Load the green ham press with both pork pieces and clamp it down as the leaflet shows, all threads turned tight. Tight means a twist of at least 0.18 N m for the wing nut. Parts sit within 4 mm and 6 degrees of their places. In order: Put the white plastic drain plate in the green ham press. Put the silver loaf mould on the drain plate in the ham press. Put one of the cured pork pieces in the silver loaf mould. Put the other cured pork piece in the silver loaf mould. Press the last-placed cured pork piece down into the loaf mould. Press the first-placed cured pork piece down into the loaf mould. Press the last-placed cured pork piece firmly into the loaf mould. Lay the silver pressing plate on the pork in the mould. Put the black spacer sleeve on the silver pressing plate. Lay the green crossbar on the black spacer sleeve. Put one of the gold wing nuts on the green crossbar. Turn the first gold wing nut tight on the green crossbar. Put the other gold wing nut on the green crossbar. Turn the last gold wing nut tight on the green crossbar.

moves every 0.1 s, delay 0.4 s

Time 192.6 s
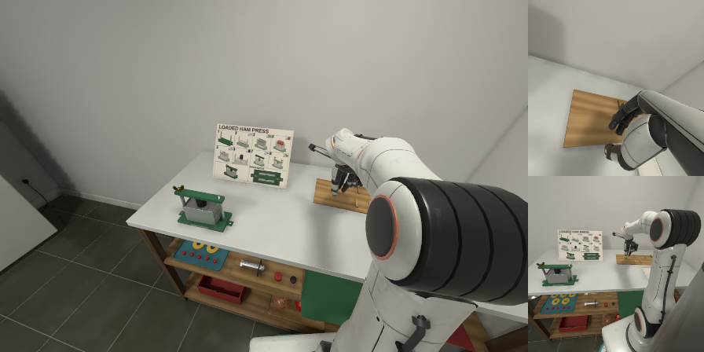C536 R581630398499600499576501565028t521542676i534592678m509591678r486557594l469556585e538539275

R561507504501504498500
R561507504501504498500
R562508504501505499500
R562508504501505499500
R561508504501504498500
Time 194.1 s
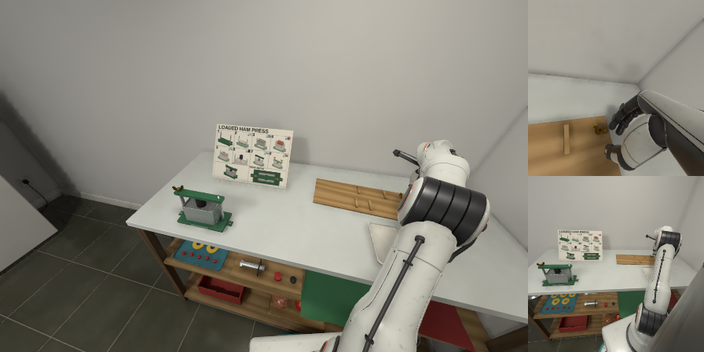C536 R667643402500600500587501549028t521542676i534592678m509591678r486557594l469556585e574563304

hold
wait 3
R497498499
hold
hold
hold
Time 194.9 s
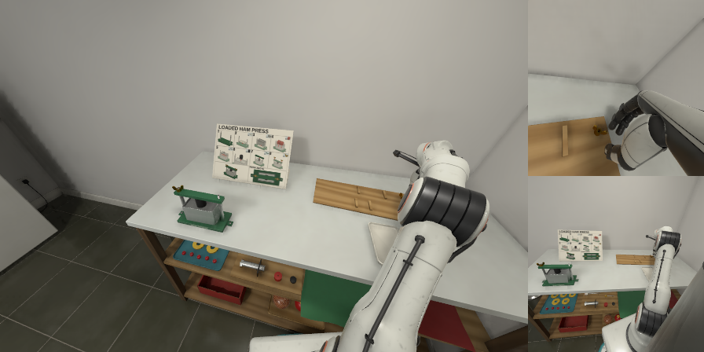C536 R668643403500600500587500549028t521542676i534592678m509591678r486557594l469556585e574563304

R499499502
R499500505
R498502509
R498504512
R497506514
R497508513
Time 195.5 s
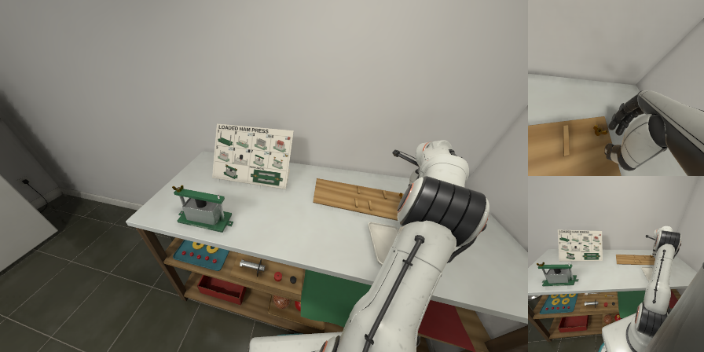C536 R667643403500600500587500549028t521542676i534592678m509591678r486557594l469556585e574563304

R498509509
R499508504
R499506500
R499504499
hold
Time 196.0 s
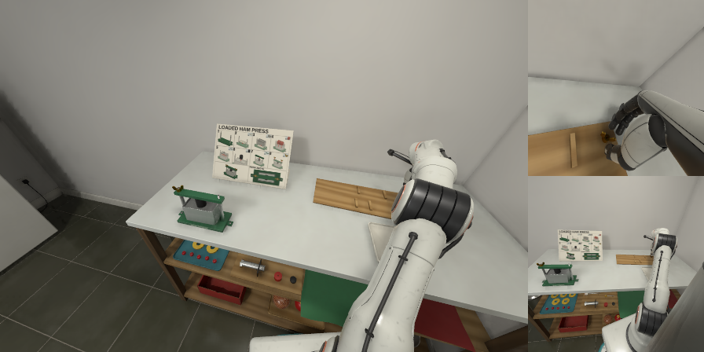C536 R666646410500600500587500549028t521542676i534592678m509591678r486557594l469556585e575568309

hold
hold
R500498499500499500500
hold
R499500498
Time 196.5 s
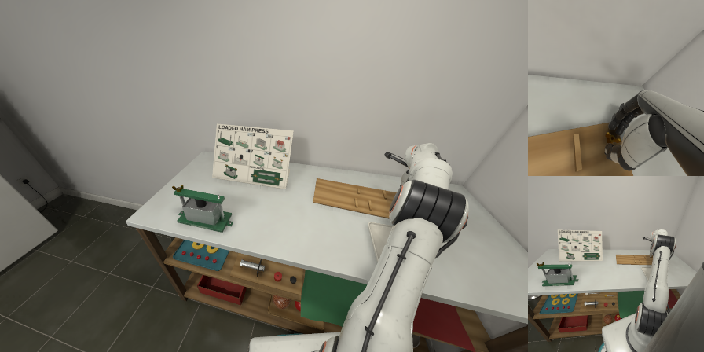C536 R666649411500600500587500549028t521542676i534592678m509591678r486557594l469556585e576569310

R499503498
R499504499501500500500
R499504499
R499504499
R499505499
R499499499
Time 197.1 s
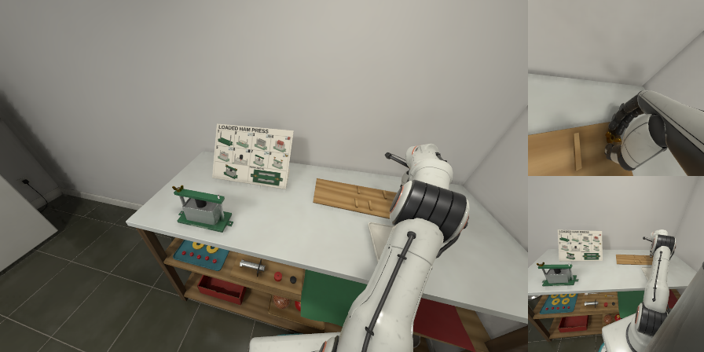C536 R666650411500600500587500550028t521542676i534592678m509591678r486557594l469556585e576569310

Rt501500500
hold
hold
hold
hold
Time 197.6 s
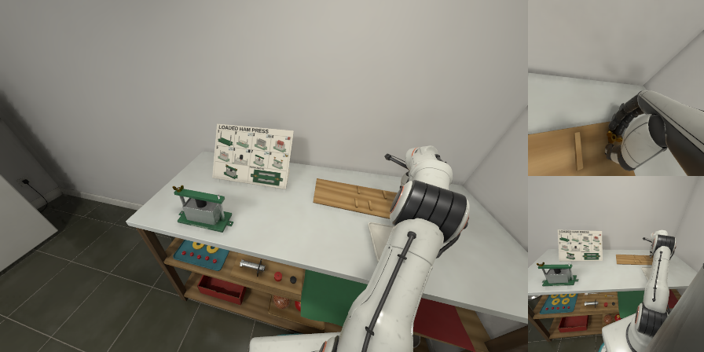C536 R666651411500600501587500550028t521542676i534592678m509591678r486557594l469556585e576569310

R500498499t500504500i500496500m500495500
R499498499500501500500
R499498499t500504500i500496500m500495500
Rt500504500i500496500m500495500
Ri500496500m500495500
Rt500503500i500496500m500494500
Rt500504500i500496500m500494499
Ri500496500m500494499
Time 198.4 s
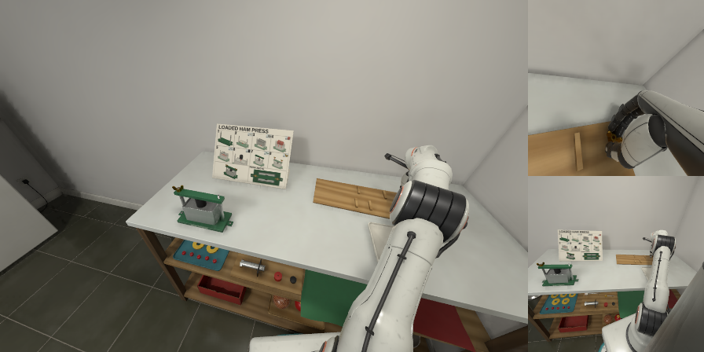C536 R666651411500600500587500549021t521545676i534588678m509587678r486557594l469556585e576569310

Rt500499500i500495500m500500499
Ri500495500
Ri500495500
Ri500495500
Rt500505499i499499499m500498500r500500499
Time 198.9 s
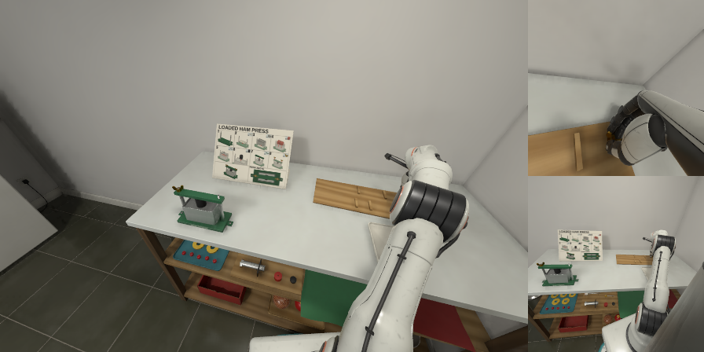C536 R666651411500600500587500549010t522549677i534582678m509580678r486557594l469556585e576569310

Rt501510498i499499499m500497499r500500496l501500496
Rt501507498i499501499m500498499l501501496
Ri500498499r500500496l501501496
R499498499t500506498m499496498r500500496l501501497
R499492499t500507498i499496498r500500496l501501497
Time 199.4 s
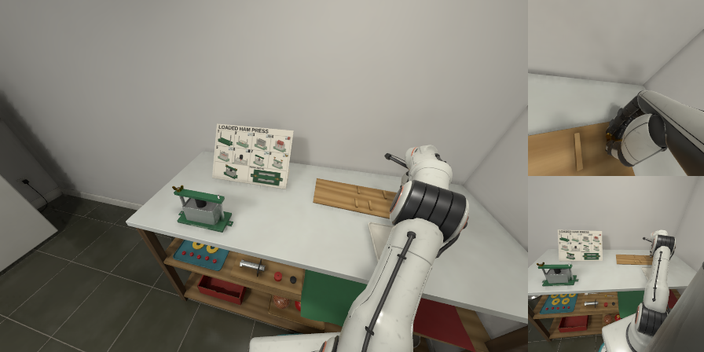C536 R666651411500600500587500549009t521548677i534575678m509580677r486557594l469556585e576569310

R498485499500499500500i499497499r500501496l500501497
R491477498500498500500i499497499r500501496l500501497
R482472496500497500500r500501496l500501497
R467472494500494500500r499501496l500501497
R455478492499492500500l500501497
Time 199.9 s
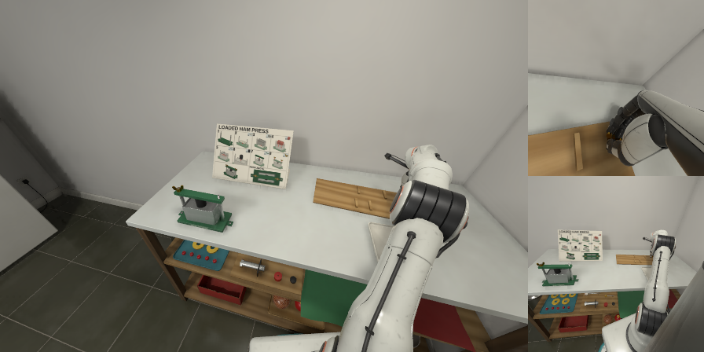C536 R666651411500600500587500549006t522551676i534577678m509580677r486557588l470557579e576569310

R444483491499490500500r499502498
R440486489500489500500t501508498m500495498
R437488488500488501500t501509498i499496499r500502499
R437489489499488501500t501510497m500494497r500502499
R437489489499488501500
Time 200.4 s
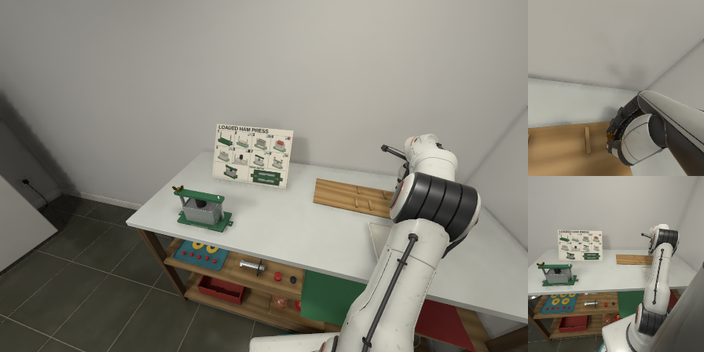C536 R653638409500600500583500556006t521551676i533576677m508580677r486558581l469559573e568559303

R437489489499488502500t501511497i499495498
R438488489499489502500
R438489489499489502500
R438489489499488502500
R438489489499488501500
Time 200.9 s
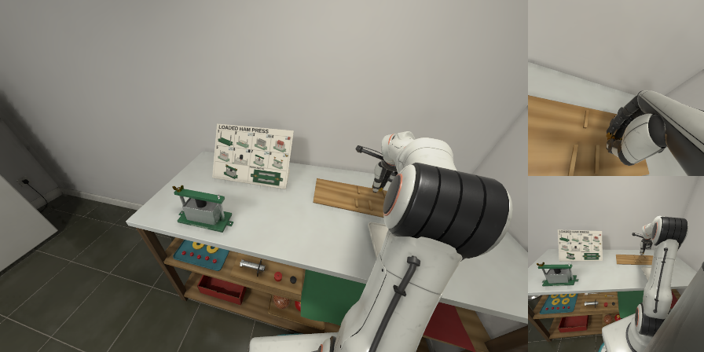C536 R621632404502600500569498573005t521551676i533576678m509579677r486561580l469559572e551545288

R438489489499488501500
R438489489499488502500
R438489489499489502500
R438489490499489502500
R438489490499488502500
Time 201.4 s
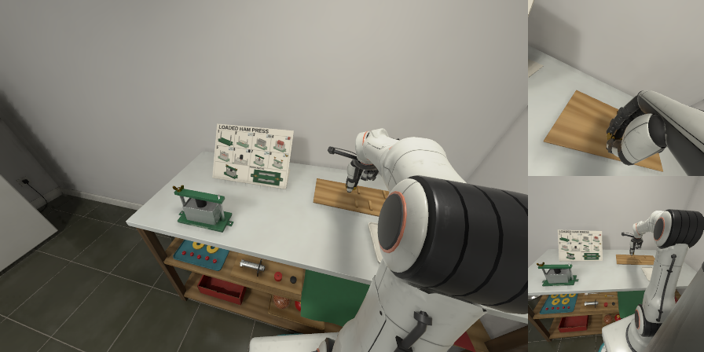C536 R591627399502600500553499585005t521551676i533576677m509579677r486561580l469559572e539539272

R438489489499488502500
R438489489499488502500
R438488490499488502500
R439489490499488502500
R438489489500488502500
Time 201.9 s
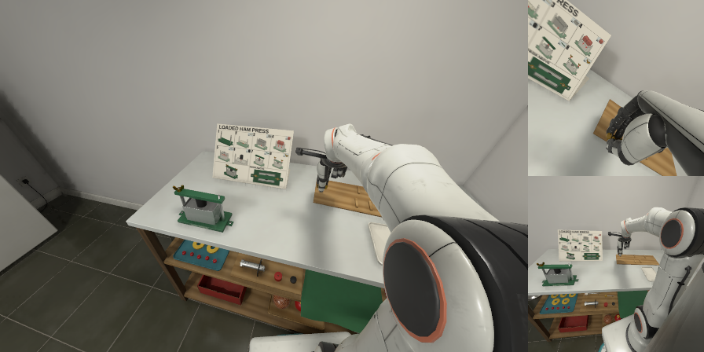C536 R554620393502600500532499595005t521551676i533576677m509579677r486561580l469559572e534537259

R438489489500488502500
R437489489499488502500
R438489490499488502500
R438489490499488502500
R439488490499489502500
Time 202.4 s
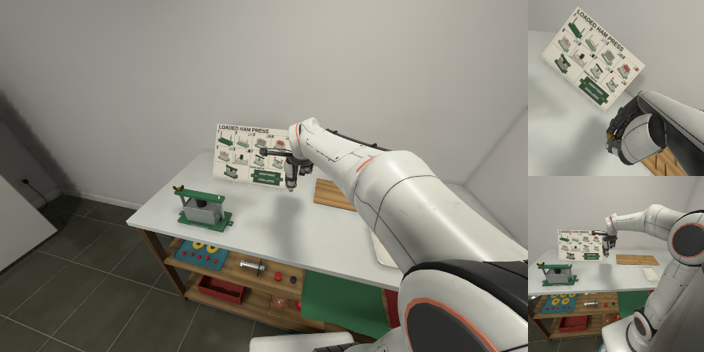C536 R521615388502600500511500599005t521551676i533576677m509579677r486561580l469559572e535537253

R438489490500489502500
R441492490500489502500
R446495491499489501500
R457501493499491501500
R470506495500494502500
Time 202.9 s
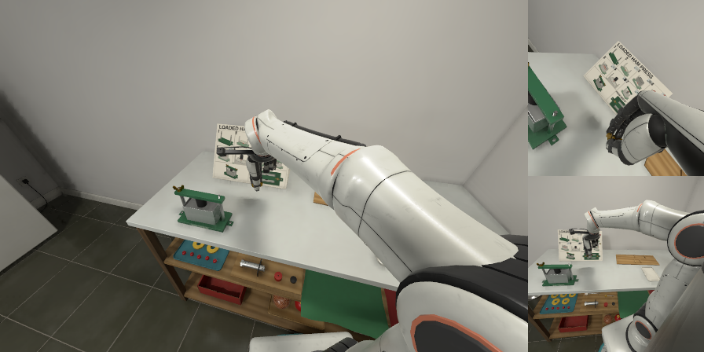C536 R491610383501600500492500600005t521551676i533576677m509579677r486561580l469559572e535537255

R485509497
R495509499500499502500
R499505500
Rt500507498i500498500m500494498
R501499500
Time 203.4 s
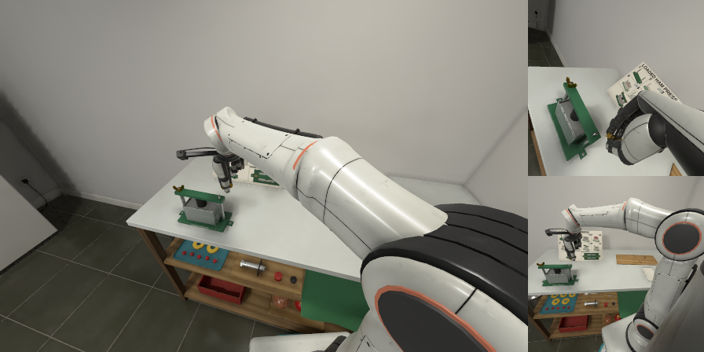C536 R462608379502600500473501596005t521551676i533576677m509579677r486561580l469559572e531537261

hold
Ri499498499
hold
R502500499
R503500500
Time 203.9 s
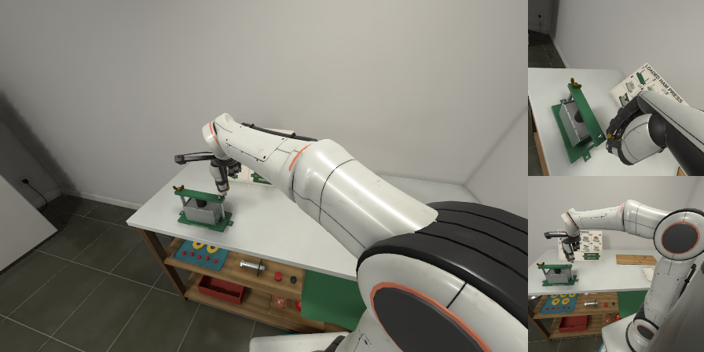C536 R460611379500600500472500596005t521551676i534576678m509579678r486561580l469559572e531537262

hold
hold
hold
hold
hold
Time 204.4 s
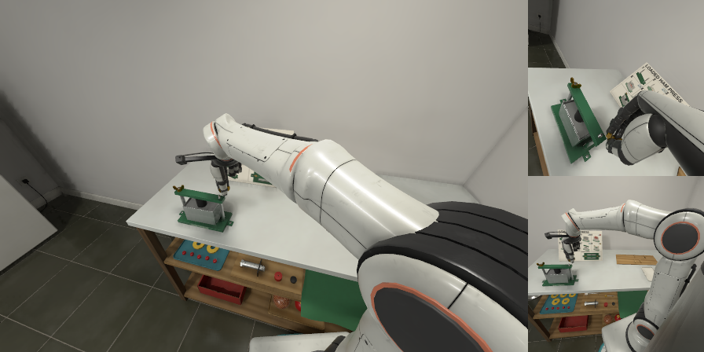C536 R461611379500600500472500596005t521551676i533576678m509579678r486561580l469559572e531537262

hold
R501499499
hold
R500499499
R498500499
R496501499
R496501499
R496501499
R496501498
R495501498
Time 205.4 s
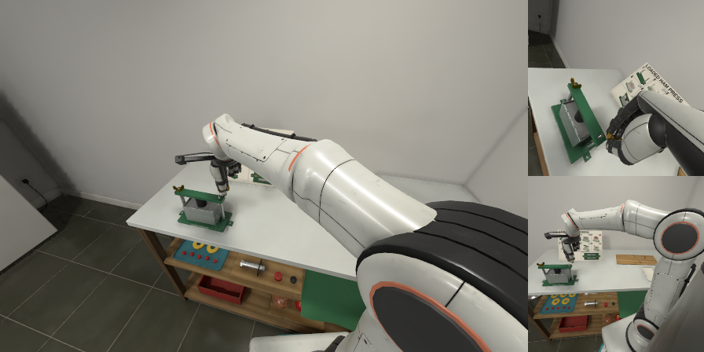C536 R460611379500600500473500596005t521551676i533576678m509579678r486561580l469559572e531537262

R495501499
R496501499
R496501499
R498502499
R500504499
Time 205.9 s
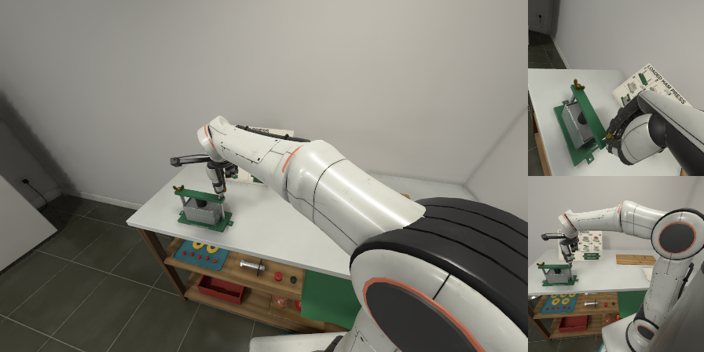C536 R457612378500600500473500596005t521551676i533576678m509579678r486561580l469559572e530537263

R502505499
R502505500
R502505500
R502505499t500508498m499493496
R502505499t499509497
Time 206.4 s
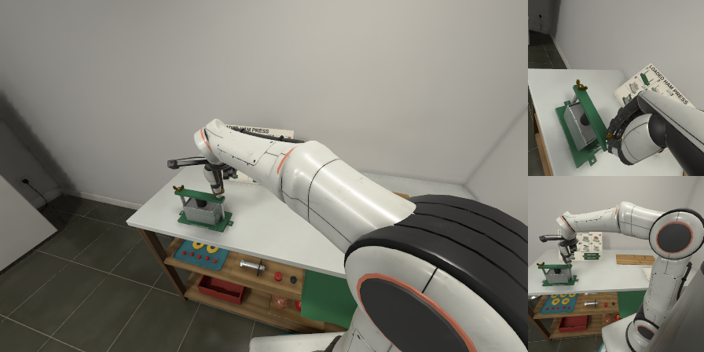C536 R455614378500600500472500596005t521551676i533576678m509579678r486561580l469559572e529538264

R502499500t499511497i499496499m499492497
hold
hold
hold
hold
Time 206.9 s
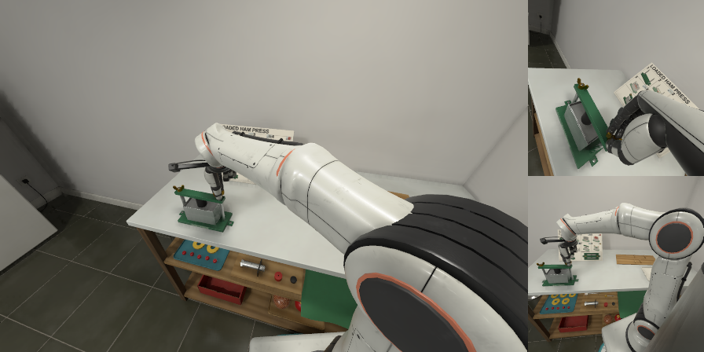C536 R455616378500600500472500596005t522551676i533576678m509579677r486561580l469559572e529538264

hold
R501499500
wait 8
Rt499506498i500499499m500497498
Rt501500500i500499500m500499500
Rt500499500i500501500m500501500r501500500l499500500
Rt500499500i500502500m500502500
Rt500498500i500503500m500503500
Rt500498500i500503500m500503500r499500500l501500500
Rt499492499i500512500m500509500r499499502l501500502
Rt499492500i500512500m500509500r499497509l502496505
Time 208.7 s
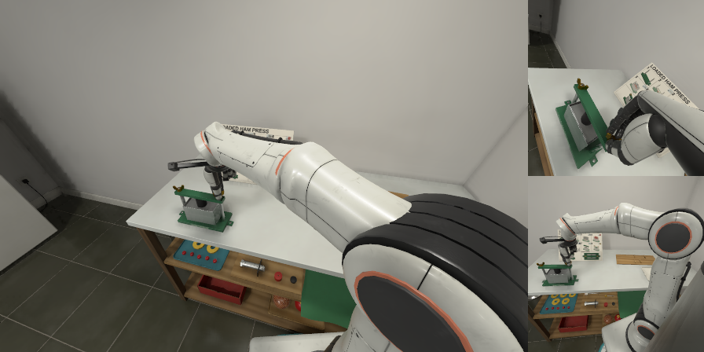C536 R455616378500600500472500596007t522549677i534576678m509579678r486561580l469559572e529538264

Rt500496500r500499507l501497509
Rm500503500r500499504l500499505
R501499501t500497500i500505500m500505500r500500503l500500502
R503500504l501500502
R498500506r500500503
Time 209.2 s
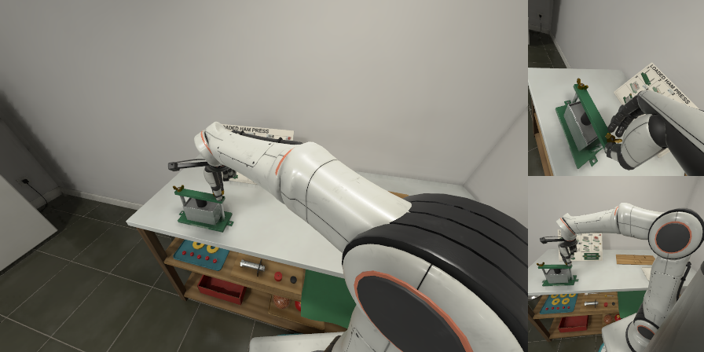C536 R455616378500600500472500596024t521542676i533588678m509588677r486559583l469558575e529538264

R487500506500501500500r500500503l501500502
R482500509500502500500r500500503l500500502
R486500515501502500500r500499502l500500502
R496499520501502501500t501502500r500499502
R507499521t501505499l501499501
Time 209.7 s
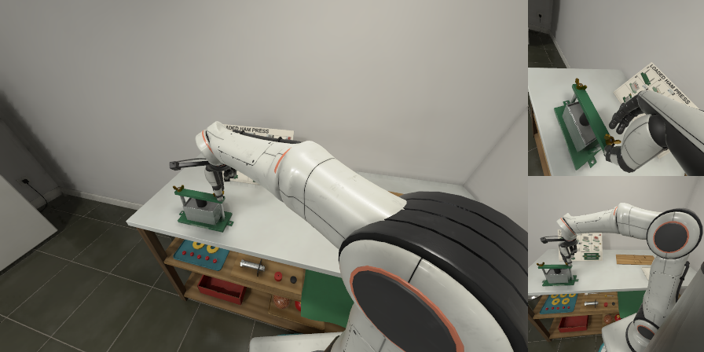C536 R455616380500600500473500596035t521538677i534595678m509595678r486559590l469556582e528538266

R518499517500502500500
R526499508501502500500t497505499
R526499496501501500500t495504499
R522499485501501500500t494501500
R511500479500502500500t496498500
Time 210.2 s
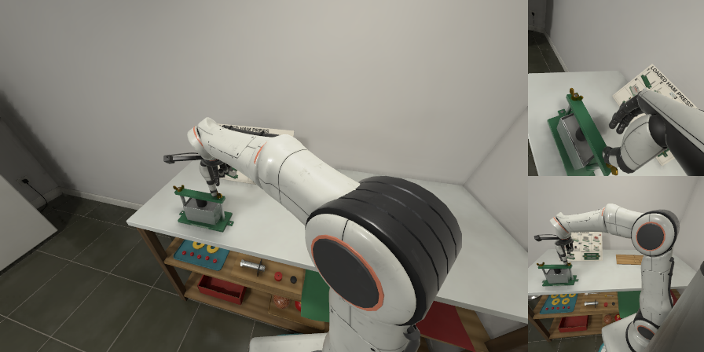C536 R450616388500600499476501597039t524535677i534595678m509595678r486558593l469556584e523540274

R499500477500502500500t498497501
R488500480500502500500t499496501
R481499488t501496501
R478500499500502499500t502496501
R481500510
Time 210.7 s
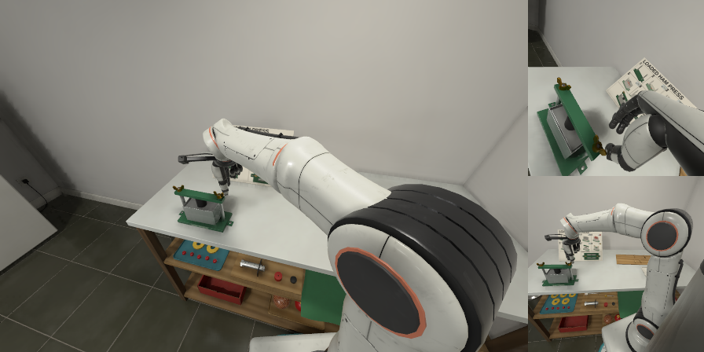C536 R460616385500600500479500598031t520542676i534595678m509595678r486557594l470555585e527538268

R489500518499502500500t505500500
R499499523
R511499521500502501500t503506499
R522499515501502501500t500507499
R526499504t497506499
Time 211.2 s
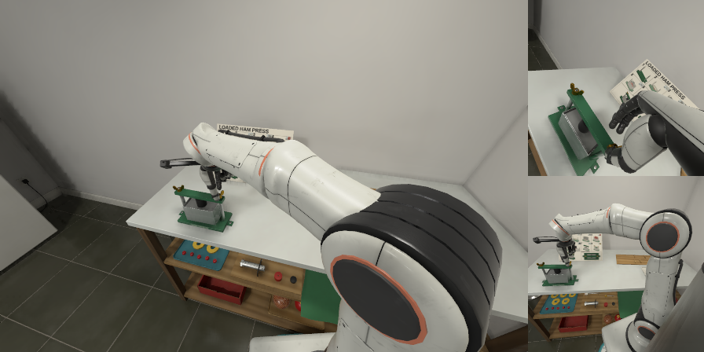C536 R451616382501600500483500599040t518534677i534595678m509595678r486557594l470555585e524539269

R526499494501501500500t494505499
R519499484501502500500t492502499
R509500478t494498500
R497500477500502499500t496496500
R486499482t498495501
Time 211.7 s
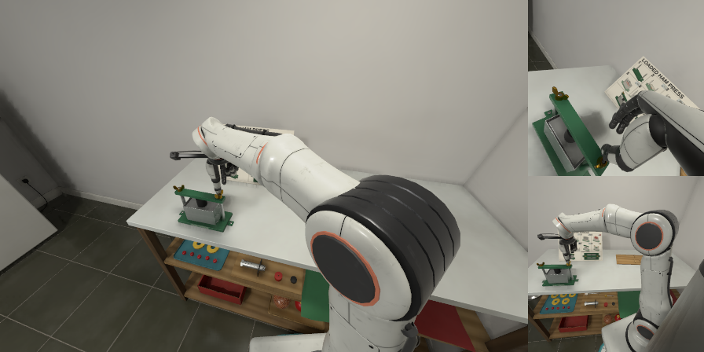C536 R456617390500600499486501599035t528539677i534595678m509595678r486557594l470555585e524539273

R479499492500502499500t500495501
R478500503t502496501
R483500513499502500500t504497501
R492500521t505500500
R503499523500502501500t505504500
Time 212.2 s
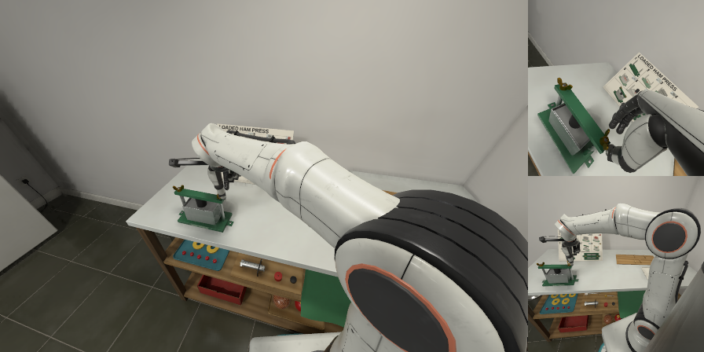C536 R457616381500600500490500599033t518540676i534595678m509595678r486557594l470555585e527538266

R515499520t503506499
R523499511501502501500t500507499
R528499501501502500500t496506499
R524499490t494504499
R517499481501501500500t493502499
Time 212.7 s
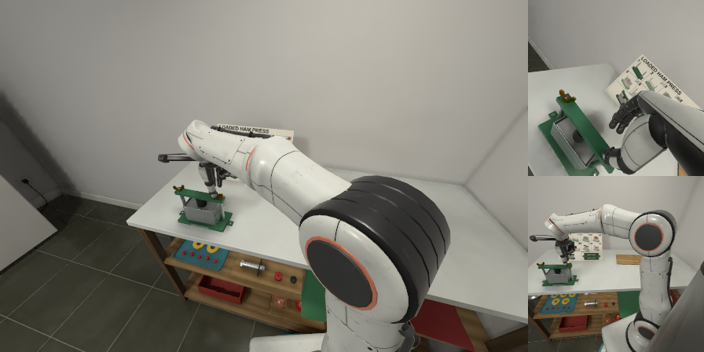C536 R451617387501600499494501600042t523532677i534595678m509595678r486557594l470555585e521540274

R505500477500502500500t495499500
R493500478500502499500t497496501
R483500485500502499500t499495501
R478499495t501495501
R480499507499502500500t502496501
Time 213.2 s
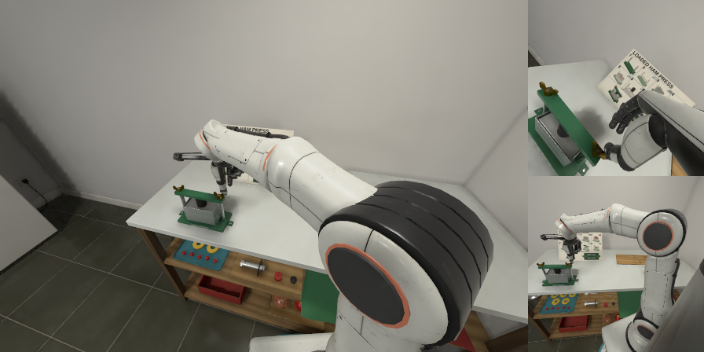C536 R461617386499600500497500600031t522543675i534595678m509595678r486557594l470555585e526538269

R485500516t504498501
R495500521500502500500t505501500
R507499522t504504499
R518499517500502501500t502506499
R526499508t499507499
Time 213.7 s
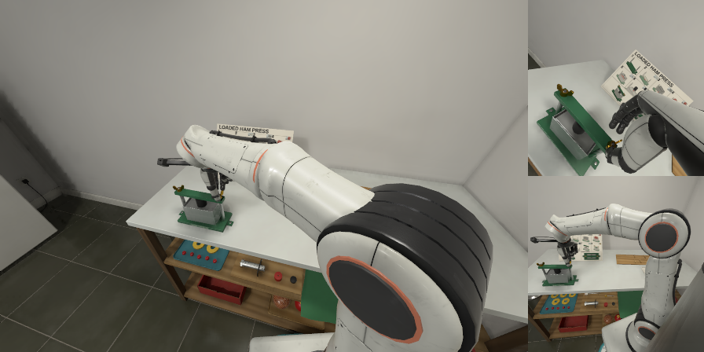C536 R453617382500600500501500600038t517535677i534595678m509595678r486557594l470555585e523539270

R527499497501502500500t495506499
R522499486t494504499
R512500479501501500500t494500500
R501500476500502500500t496497500
R489500480t498496501
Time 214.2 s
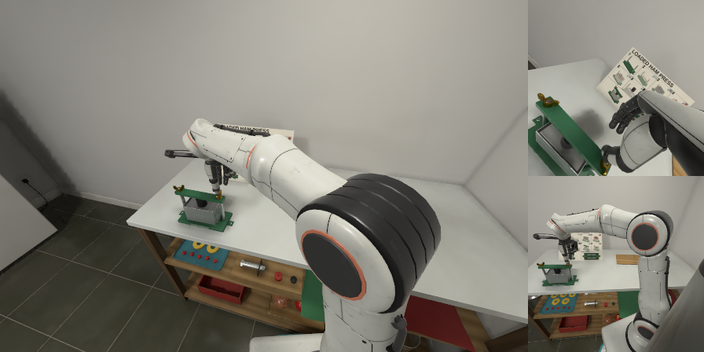C536 R456617390500600499504501600037t527537677i534595678m509595678r486557594l470555585e522540274

R481499488500502499500t500495501
R478500499
R480500510499502500500t502496501
R491500506
R508499489t505502500
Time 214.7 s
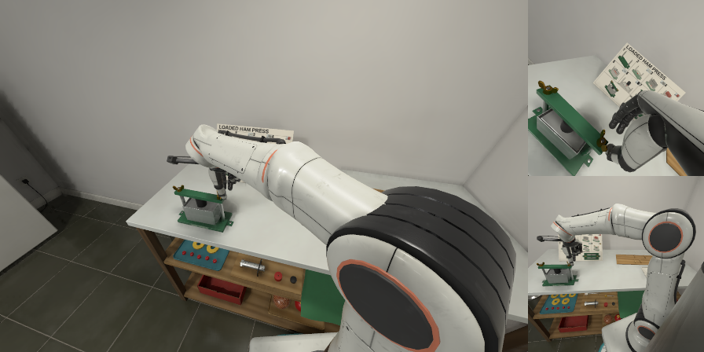C536 R460617381500600500507500600032t519541676i534595678m509595678r486557594l470555585e526538267

R515498481
R510498488t501502499
hold
hold
hold
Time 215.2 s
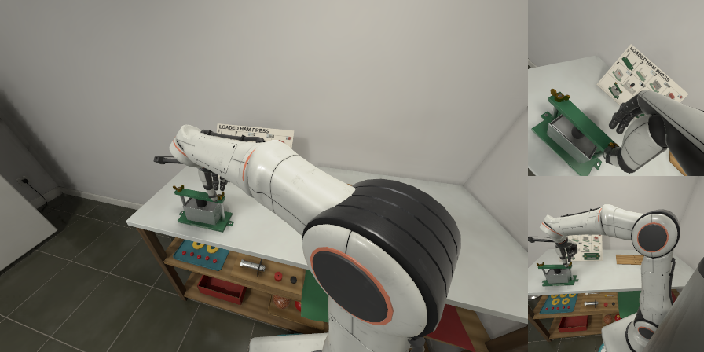C536 R454618380501600499510501599038t520536677i534595678m509595678r486557594l470555585e523539270

R502499499500502500500t500504500i500495500m500496500
R502499499500503500500
R501499500500503500500i500495500m500496500
R501499500500503500500t500503500i500495500m500496500
R501499499500503500500t500503500i500495500m500496500
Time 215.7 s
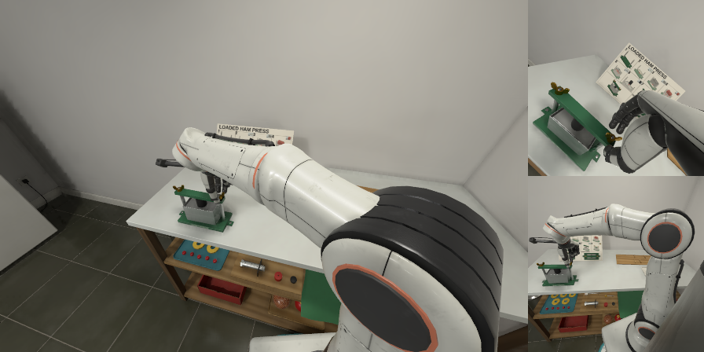C536 R456617378500600500510500599036t522538676i534595678m509595678r486557594l470555585e525538267

R501498499500503500500i500495500m500496500
R501499500500503500500t499503500i500495500m500496500
R501499500500504500500t499503500i500495500m500496500
R501500499500504500500t500503500i500495500m500495500
R501499499500504500500t500504500i500495500m500495500
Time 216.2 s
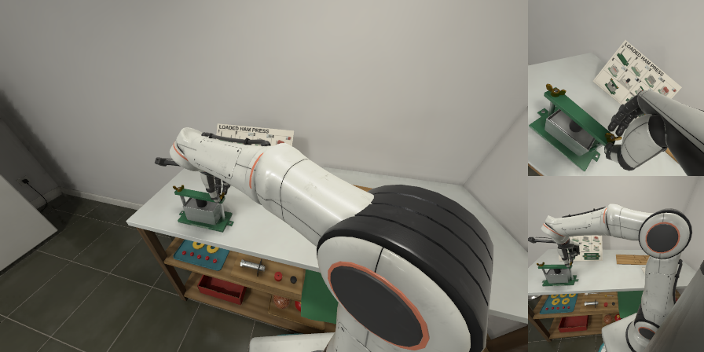C536 R456617378500600500516500599023t522543676i534587678m509588678r486557594l470555585e524538268

R501499500500509500500t500504500i500494500m500501500
R501500499500516500500t500504501i500494500m500501500
R501500499500519500500t500503500i499497499m500496499
R501500499500519500500t502512496i498494497m500490496r500500497l500501497
R501501499499519499500t503521492i497491495m499485494r500500496l501500496
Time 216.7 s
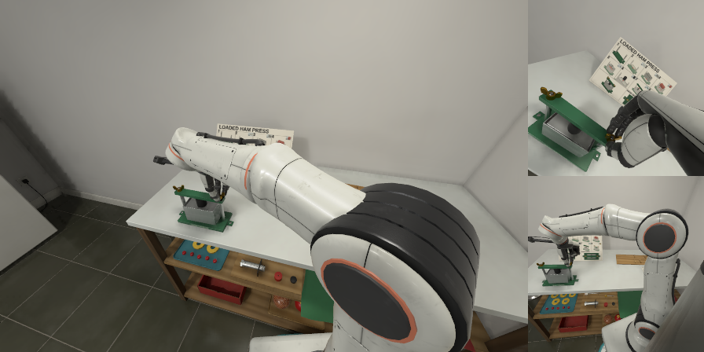C536 R456617378500600500522500598013t521547676i534580678m509583678r486557594l470555585e523539269

R501500499499519499500t503524491i497489495m499486494r500500496l501501496
R501500500500519499500i497488495m499486494r500500496l501501496
R502500500500520500500i498488496r500500496
R502500500499519500500t503523492r500501496l500501497
R502500500499519499500r500501496l500501497
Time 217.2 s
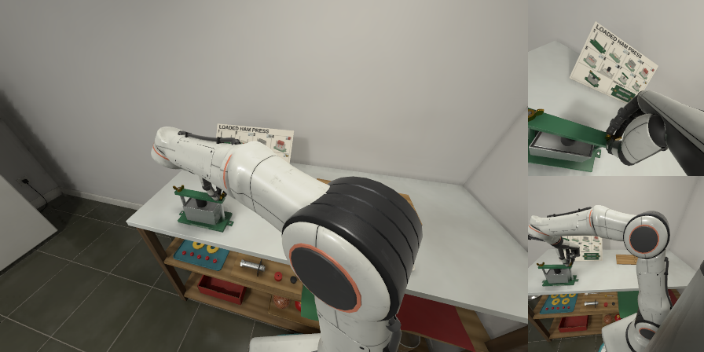C536 R456617378499600500550500587008t521550676i534576678m509582678r486557592l470556583e516541275

R501500500499519499500
R501500500500519500500i497491496r499501496l500501497
R502500500500520500500
R502500499499520500500
R502500499499519500500t506524491m498485493r500502498l500501498
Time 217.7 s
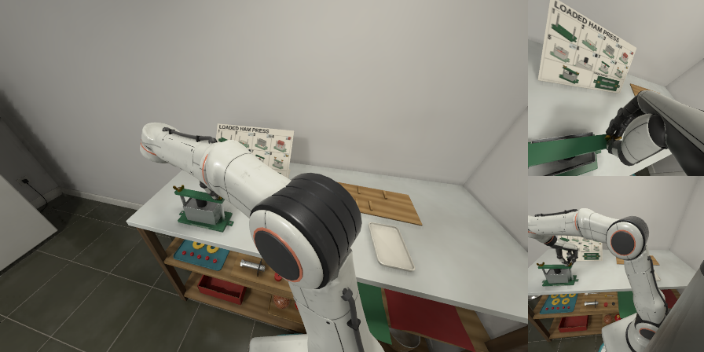C536 R456617378500600500580500560006t521550676i534574678m510581678r486558585l470557577e507545282

R502500499499519499500
R501501499499520499500t508524492i499493498
R501501499499519500500
R501501499499512500500i499495499m499482492r499501499
hold
